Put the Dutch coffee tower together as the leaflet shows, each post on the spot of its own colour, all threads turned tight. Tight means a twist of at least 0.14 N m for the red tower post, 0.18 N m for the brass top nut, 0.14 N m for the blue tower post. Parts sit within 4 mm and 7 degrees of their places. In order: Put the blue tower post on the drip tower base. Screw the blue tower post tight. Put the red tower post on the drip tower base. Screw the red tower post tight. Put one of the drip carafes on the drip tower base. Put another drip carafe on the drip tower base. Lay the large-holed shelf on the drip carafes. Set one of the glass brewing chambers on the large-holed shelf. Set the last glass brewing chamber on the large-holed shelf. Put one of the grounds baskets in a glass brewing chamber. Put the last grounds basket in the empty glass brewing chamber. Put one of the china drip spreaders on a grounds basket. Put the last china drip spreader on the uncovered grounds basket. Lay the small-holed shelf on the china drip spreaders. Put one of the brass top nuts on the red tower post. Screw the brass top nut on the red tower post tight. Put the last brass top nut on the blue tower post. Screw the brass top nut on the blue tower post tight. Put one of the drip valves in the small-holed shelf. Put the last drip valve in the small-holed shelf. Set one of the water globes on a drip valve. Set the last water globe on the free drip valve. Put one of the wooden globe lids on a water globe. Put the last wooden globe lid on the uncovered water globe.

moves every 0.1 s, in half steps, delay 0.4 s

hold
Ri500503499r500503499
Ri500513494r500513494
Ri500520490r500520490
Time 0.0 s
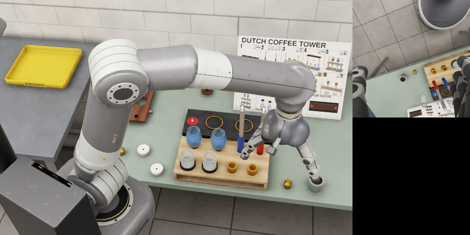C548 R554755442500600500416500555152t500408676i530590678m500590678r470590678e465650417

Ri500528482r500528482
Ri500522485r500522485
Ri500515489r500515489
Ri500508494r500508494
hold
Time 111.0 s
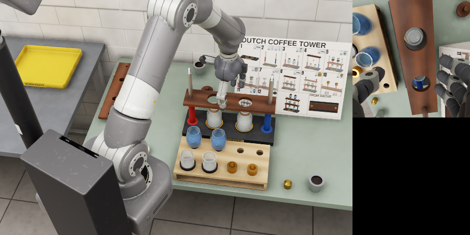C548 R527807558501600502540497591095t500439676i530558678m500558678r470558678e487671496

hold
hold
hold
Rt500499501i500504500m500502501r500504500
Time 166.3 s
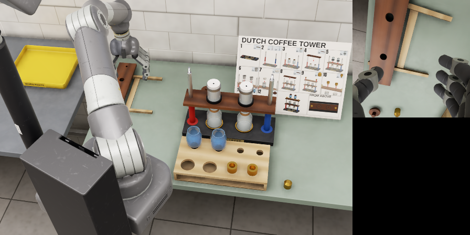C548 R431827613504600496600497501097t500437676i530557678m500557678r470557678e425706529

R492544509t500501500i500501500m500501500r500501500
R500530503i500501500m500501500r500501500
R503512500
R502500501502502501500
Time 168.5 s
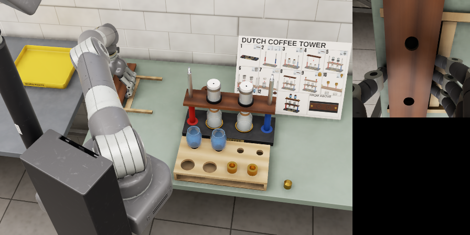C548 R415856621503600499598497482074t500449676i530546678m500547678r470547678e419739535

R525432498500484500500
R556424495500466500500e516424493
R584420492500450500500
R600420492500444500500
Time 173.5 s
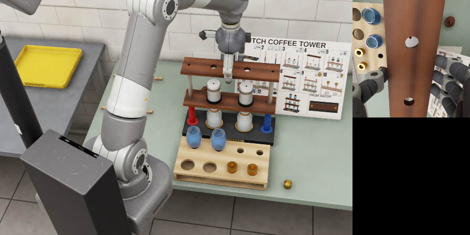C548 R529782564501600503519497598074t500449676i530546678m500546678r470547678e478664493

R500524500
R500518500
R498510499
hold
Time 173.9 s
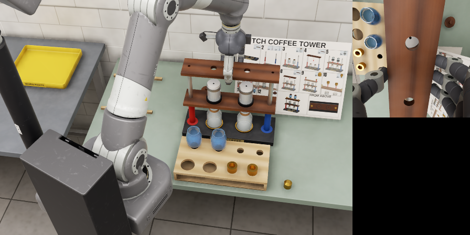C548 R530784564501600504519496598074t500449676i530546678m500546678r470546678e478665493

hold
hold
Rt500513499i500493500m500493500r500493500
Rt500501500i500499500m500499500r500499500
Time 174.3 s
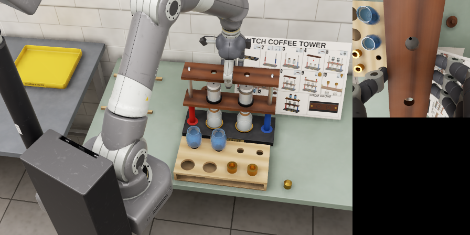C548 R530787564501600504519496598074t500449676i530546678m500546678r470547678e479666494

Rt500498500i500501500m500501500r500501500
R500498500500502500500t500497500i500503500m500503500r500503500
R500484500t500497500i500504500m500504500r500504500
R500468500500498500500t500493500i500509500m500509500r500509500
R497456497t500491500i500509500m500509500r500509500
R490454497t500494500
R474460494500496500500
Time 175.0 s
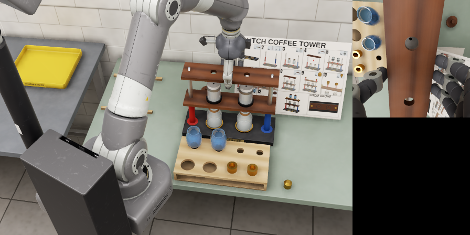C548 R529787564501600503520497598079t500446676i530549678m500549678r470549678e479666494

R456472490499492502500
R451478488499490502500i500501500
R456484490498492499500
R471500494498496499500
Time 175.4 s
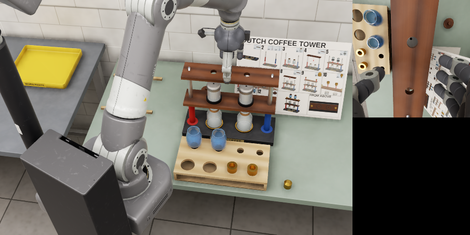C548 R528778563501600504518496598095t500439676i530557678m500557678r470558678e476663491

R485516496499498502500
hold
R501504498
R500500500
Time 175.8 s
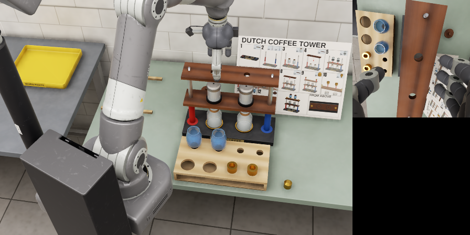C548 R518774561501600503512497599095t500439676i530558678m500558678r470558678e471658485

hold
hold
hold
hold
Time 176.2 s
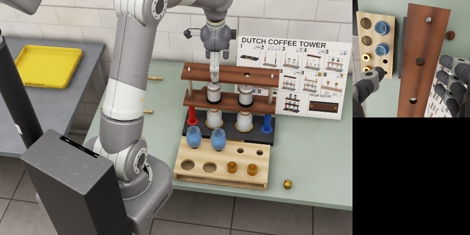C548 R517776560500600503511497599095t500439676i530558678m500558678r470558678e471658486

R501500498
hold
hold
hold
Rt500498501i500504500m500502501r500504500
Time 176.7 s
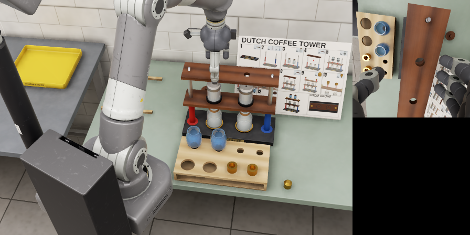C548 R517776561500600503511497599095t500439676i530558678m500558678r470558678e471658486

Rt500490503i500515500m500510502r500515500
Rt500479503i500541495m500521502r500541495
Rt500476501i500557483m500524500r500557483
Rt500479499i500549480m500523498r500549480
Ri500527484r500527484
Rt500491497i500512490r500512490
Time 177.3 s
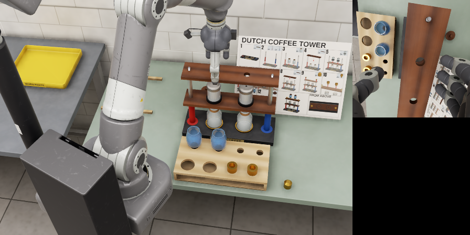C548 R517776560500600503512497599101t500437677i530562678m500561679r470562678e471658486

Rt500495498
hold
R494496498500498500500t500507499m500491500r500502499
R484488497500496500500t500512500m500488500
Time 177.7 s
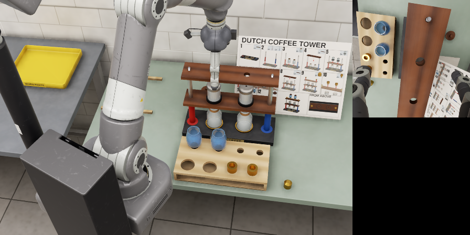C548 R517776560500600503512497599152t500412678i530620661m500589678r470619661e471658486

R461486494500488497500m500488500
R429496488500480497500t500509499m500489499
R400508482498472499500t500508500m500489500
R386514481498468499500t500508500m500489500
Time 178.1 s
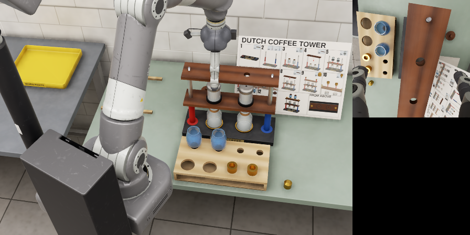C548 R517776560500600503511497599152t500409676i530625657m500589678r470625656e471658485

R383526478498470499500t500507500m500488500
R387542476498474499500t500507499m500488500
R394558477498478499500t500507499m500488500
R403572476500482500500t500507499m500488500
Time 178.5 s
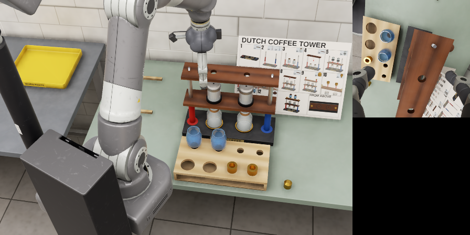C548 R502775558501600503497497600127t500422676i530625656m500573678r470625657e465654480

R410580474499486502500t500508500m500488500e479510529
R412584474499490502500t500509500m500488500e478516539
R414586475499490502500t500510500m500488500e477520546
R415584474500490503500t500510500m500488500
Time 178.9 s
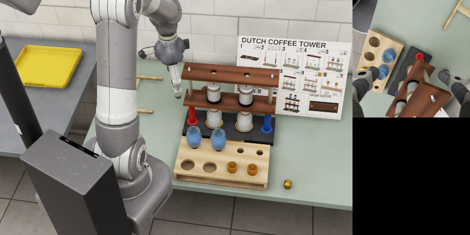C548 R477784553502600502476498597105t500430676i530625656m500559678r470625657e458652477

R415586474500490503500t500510500m500488500
R415586474499490502500t500509500m500495500
R415586477499490502500t500511500m500495500
R415588477499490502500t500512500
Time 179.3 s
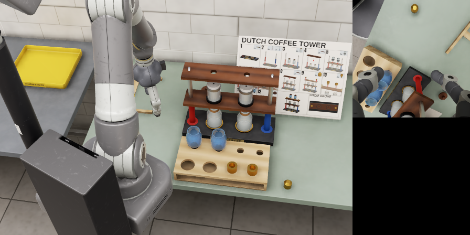C548 R458802547502600501467500594083t500439676i530625656m500545678r470625657e453656486

R425586477500490503500t500512500
R443582481502492501500t500507500m500499500
R465572489t500505499i500498502m500491498r500498501
R487556497t500503500i500500501m500499500r500499500
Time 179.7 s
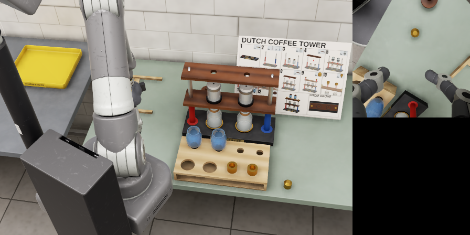C548 R439822542501600500460500592063t500450676i530625656m500536678r470625657e445664499

R500534500t500505499i500499501m500494499
R503514500t500511498i500494505m500488497r500495504
Rt500503500i500501500m500504500r500502499
Rm500507501r500502499
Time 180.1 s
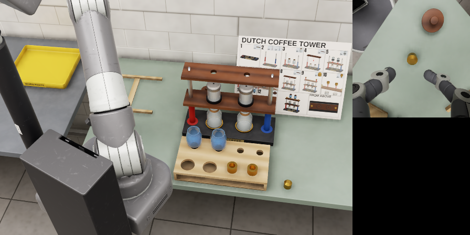C548 R425840538501600500455501589049t500460676i530625657m500532678r470624657e433676511

Rm500510502
R498510499t500503501m500497501
R497532497m500496500
R497546500t500504500
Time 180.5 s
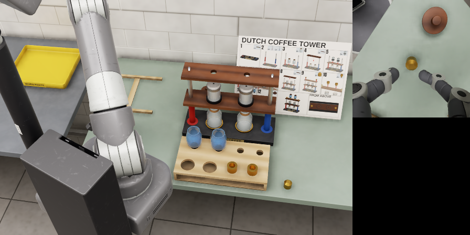C548 R425845538500600500455500589033t500467675i530621660m500523676r470622659e432680515

R499550502t500505500m500495500
R500538500t500505500
R501516498t500505500m500496500
R500502500t500505500m500495500
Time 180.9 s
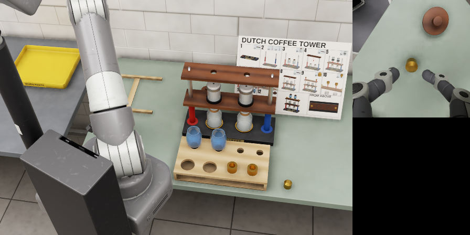C548 R425848538500600500455500589038t500467676i530624657m500529678r470625657e431682517

Rt500505500m500495500
Rt500505500
Rt500501499m500497499
Rt500505498i500496504m500492497r500497502
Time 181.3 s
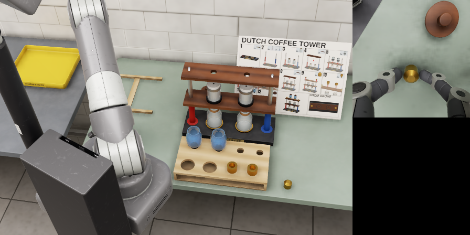C548 R425856538500600500455500589029t500472676i530624657m500525678r470625657e430689521

R500488500t500508497i500493506m500486495r500493506
R500468500t500509497m500486495r500492507
R509444505500492500500t500510497i500492506m500486495r500492506
R527422512500478500500i500492506m500486495r500492506
R546408523499462502500i500492506r500492506
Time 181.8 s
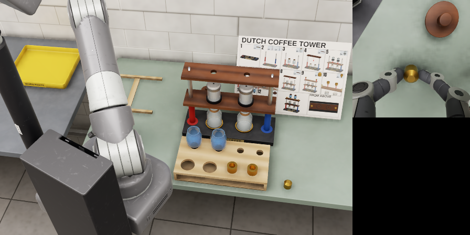C548 R425856538500600500455500589024t500475676i530624657m500522678r470624657e430689521

R563402534499448502500i500492505r500492505
R573402537498440499500i500492505r500492505
R576402540498438499500i500492505
R576400540500438500500i500492505r500493504e578456437
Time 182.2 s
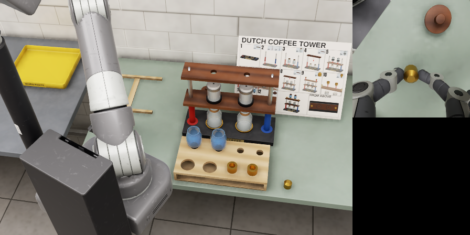C548 R427844539500600501448500586022t500476676i530615665m500522678r470614666e435679515

R578400541500438500500i500492504r500494503e562462437
R575402539498440499500
R573406540498440499500r500496502
R573406540500440500500i500496501r500496502
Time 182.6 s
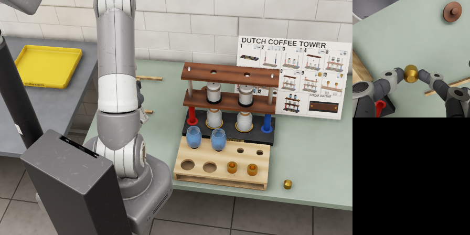C548 R442823547500600500417500556022t500476676i530606671m500522678r470606671e455666502

R576406540500438500500
R580408538498438499500
R585412539498438499500
R587420539500440500500r500498501
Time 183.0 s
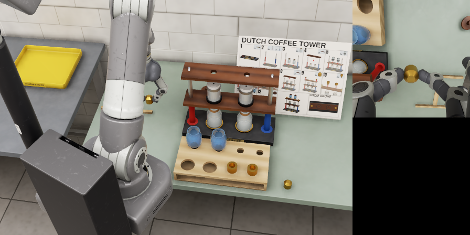C548 R459801555500600500401500512022t500476676i530598675m500522678r470600674e467659489

R588432534500446500500
R578452526500456500500
R553478518500470500500
R528504510500482500500
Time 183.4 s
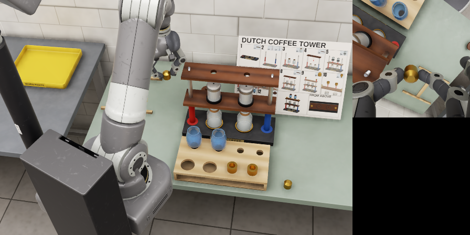C548 R476781564500600500406500465022t500476676i530594676m500522678r470597676e474657481

R512526505
R503530500
R498516499
R498502499
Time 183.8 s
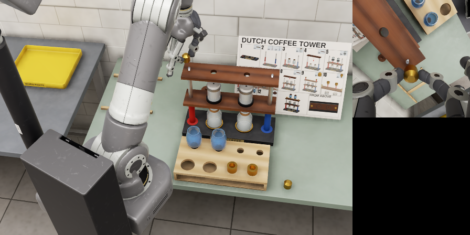C548 R493770569499600500423500436022t500476676i530594676m500522678r470595677e480659481

hold
hold
R500510500
R499520502
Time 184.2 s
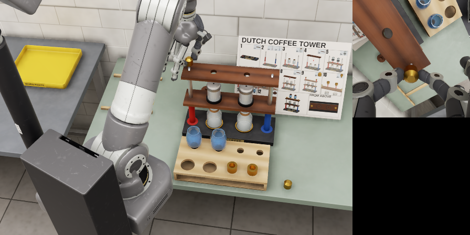C548 R494775570499600500425500433022t500476676i530594676m500522678r470595677e482660483

R499522502
R500518500
R501514498
R500512500
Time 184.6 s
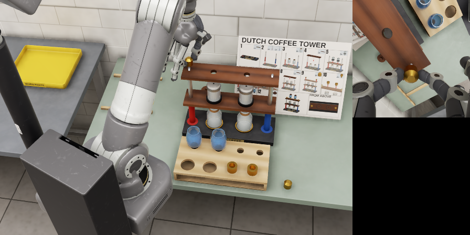C548 R494775570500600500425500434022t500476676i530594676m500522678r470595677e483661483

R500508500
hold
hold
R500500500500512500500
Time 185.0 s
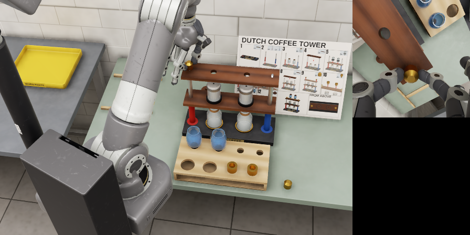C548 R494780570500600500425500434022t500476676i530594676m500522678r470595677e484662485

R498500499500528500500
R498500499498560499500
R500500500498588499500
R500500500500602500500
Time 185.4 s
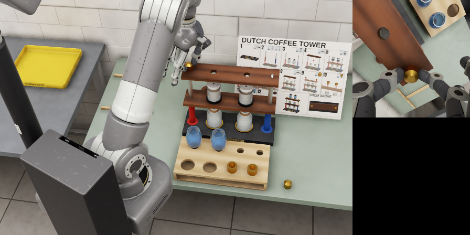C548 R494781570500600500425500434022t500476676i530594676m500522678r470595677e484662485

R500500500500604500500
R500500500500604500500
R500500500500604500500
R501500498500604500500
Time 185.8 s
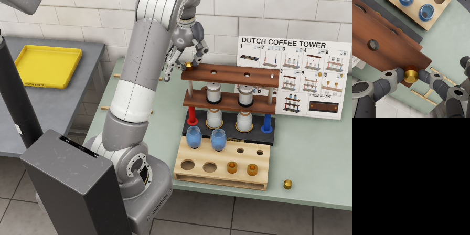C548 R494781570500600500404500471022t500476676i530594676m500522678r470595677e481662486

R501500498500604500500
R500500500498604499500
R500500500498602499500
R501500498500604500500
